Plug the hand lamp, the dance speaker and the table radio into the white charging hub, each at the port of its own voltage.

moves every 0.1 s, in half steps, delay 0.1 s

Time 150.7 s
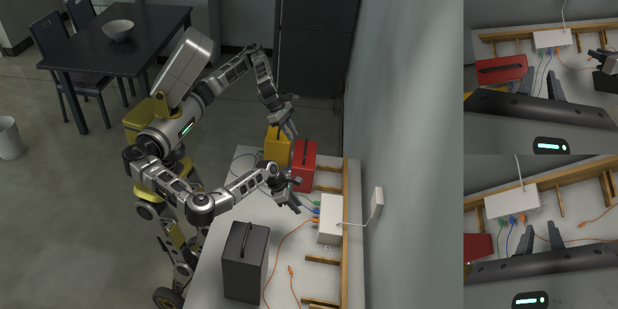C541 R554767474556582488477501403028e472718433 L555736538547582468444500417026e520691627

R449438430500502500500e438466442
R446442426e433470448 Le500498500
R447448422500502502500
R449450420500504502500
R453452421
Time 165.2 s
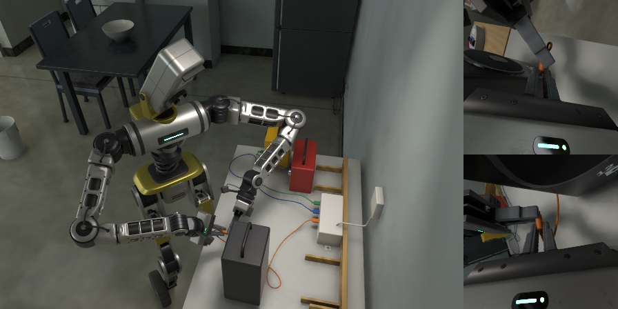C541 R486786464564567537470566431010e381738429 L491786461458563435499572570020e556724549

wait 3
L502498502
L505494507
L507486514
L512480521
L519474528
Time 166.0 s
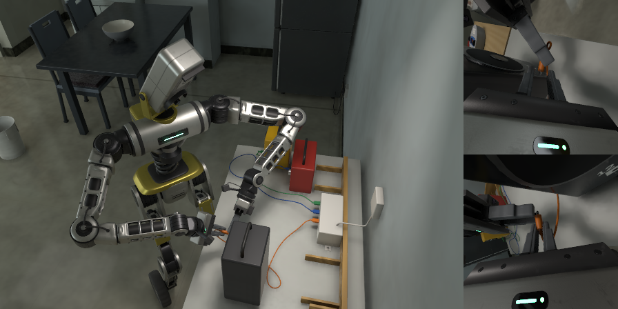C541 R486786464564567538471566431010e381738429 L491785463457563435499572570026e556723551

L522468533
R491502492495498497500 L519460528501498496500e503458537
R476504477485496493500 L511450518504494491500e500466522
R469512461478494489500 L504440499507490485500
R475526452474494489500 L501430476508488481500
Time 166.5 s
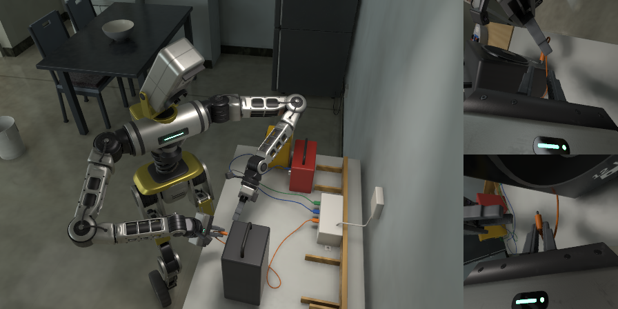C541 R483787462565567535473564428010e378737429 L496775470461565435500571570026e557714561

R481538451469494490500 L499424453508488479500
R481544453467496491500 L500424441507488477500
R477546461469498494500 L497424436506486479500e487442412
R474544468468502497500 L493424435504488482500e475434413
R473542470467504499500 L494430431501490486500
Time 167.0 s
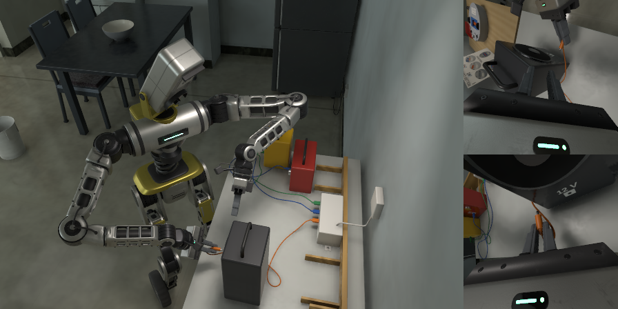C541 R477797450570569520482543412010e370739431 L496755458482575436504565575026e556702544

R480540469467504501500 L498440428500492488500
R490538467469504504500 L502462429500492490500
R505534464468504506500 L505488434500494492500
R516526462468504506500 L505510448499494494500
R521516468472504507500 L504526470499496496500
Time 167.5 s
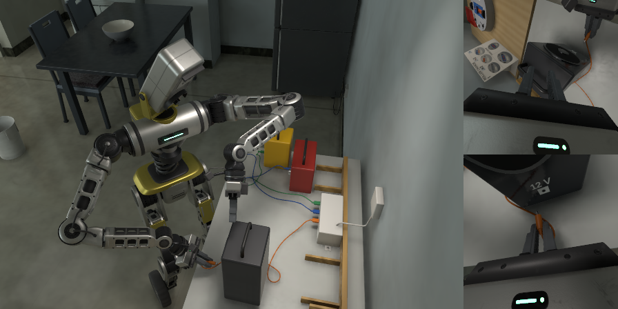C541 R474807442568573496479515403010e368746435 L496742439495577436506564577026e548692526

R517508477481504504500 L500526488498498498500
L500516498
L500504500
hold
hold
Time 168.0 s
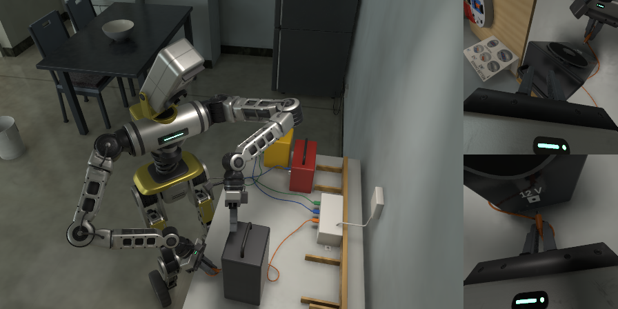C541 R477809437566573484476500403010e372750436 L496747435498577436505564576026e547694522

R515500499 L500514502500500500481
R527500497e530498492 L500526502
R529498496e530496492 L501530504
R521498496 L501526504
R513500498 L500520502
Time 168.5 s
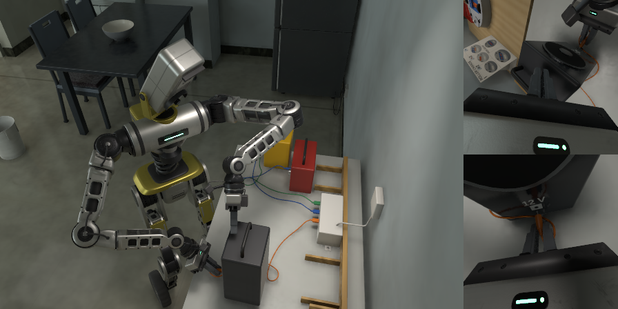C541 R482809436566574484476500403010e376749435 L496752436498577436505564576004e547696522

R510500500 L500516500
R507500497500500502500 L501512496
R507500497 L501518494
R509500498 L499524494e496504491
R513500497 L500528492
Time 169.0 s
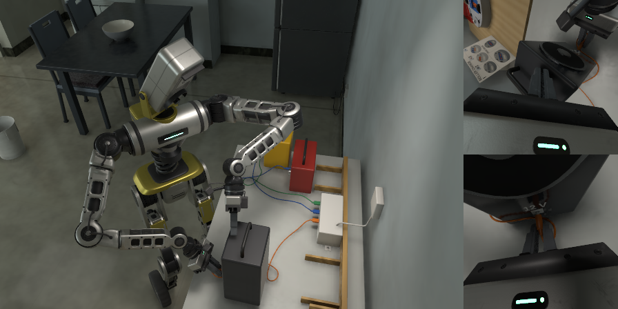C541 R484809436565574484476500403010e379750435 L496754436498576435505565576003e547698522

R515498497500498498500 L500530492
R515498497
R517498495
R519496496
R519496496
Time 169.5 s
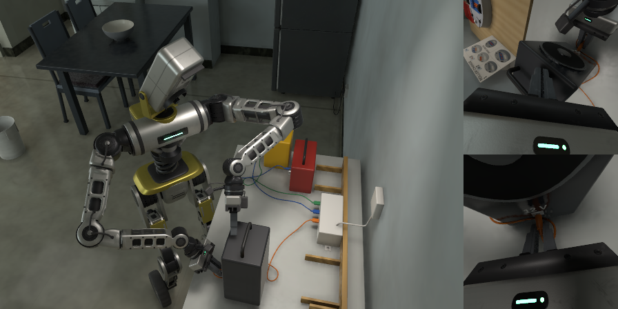C541 R484809436565575484476500403010e380750435 L496754436498575434506566575003e547698522

hold
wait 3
R520498494
hold
R518498493
hold
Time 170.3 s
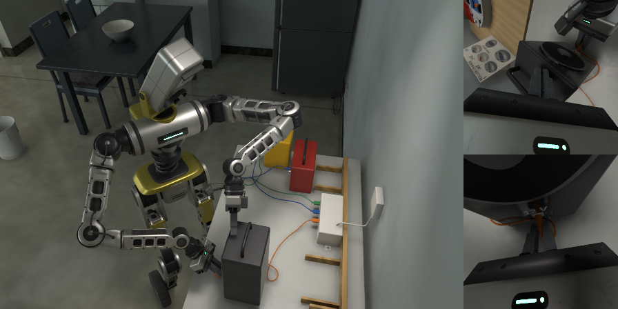C541 R485809435565575484476500403010e381750435 L496754436498575434506566575003e547698522

R515498495
R518498493
hold
R518496493
R520496494
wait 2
R501502496500500498500
